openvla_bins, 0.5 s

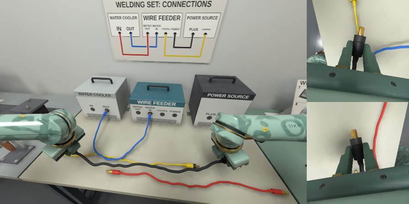R 274 214 433, 36 70 61, 21 58 -79, 22. L -327 191 465, -31 61 73, 44 -59 68, 22. Base. Camera 525, 0 -81 -59

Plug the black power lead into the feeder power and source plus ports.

129 105 119 128 73 88 0 201 106 116 140 185 160 0 128 128 128
